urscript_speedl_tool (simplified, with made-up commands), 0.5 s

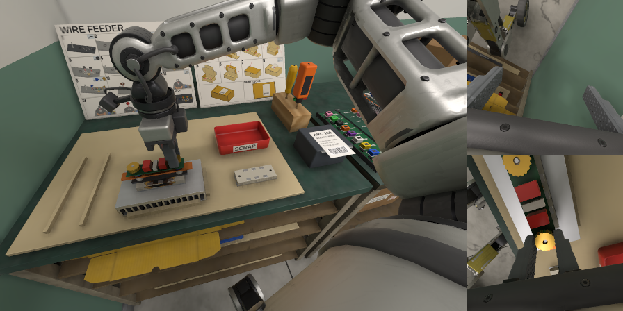R -136 282 279, 0 100 0, -16 0 99, 25. L -313 162 -289, 0 100 0, -86 0 -51, 110. Base. Head -30 45. Camera 408, 0 70 71, 100 0 0

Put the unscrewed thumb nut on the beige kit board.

right: speedl(in_tool([0.000, -0.001, -0.003, 0.00, 0.00, -1.06]), a=5)
right: rq_move(254)
left: speedl(in_tool([0.000, 0.000, 0.000, 0.00, 0.00, 0.00]), a=5)
left: rq_move(0)
set_base([0.000, 0.000, 0.000])
set_head([0.00, 0.00])
